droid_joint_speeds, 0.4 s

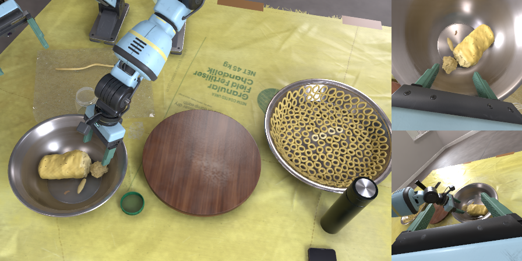R joints 19 21 -3 116 77 -36 128, 466 -180 329, 66 66 -36, 61 -75 -27, 110. L joints 63 -11 -27 45 3 -43 164, 546 -9 85, 27 -24 -93, -68 -73 -1, 80. Torso joints 16. Camera 1102 250 1124, -54 0 -84, -13 99 8

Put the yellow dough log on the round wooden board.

[0.00, 0.00, 0.00, 0.00, 0.00, 0.00, 0.00, 0.00, -0.19, 0.11, 0.02, 0.20, 0.03, 0.02, -0.07, 0.27, 0.000]
